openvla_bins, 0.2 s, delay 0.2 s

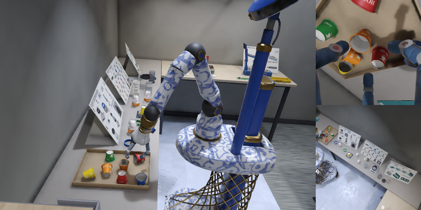R -119 236 1158, -38 80 47, 34 59 -73, 66, tips 0 -41 146, 35 20 146, -36 20 147. Base. Camera 877, 7 -88 -46

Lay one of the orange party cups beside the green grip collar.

123 138 133 128 128 128 118 128 128 128 128 128 128 128 128 128 128 128 128
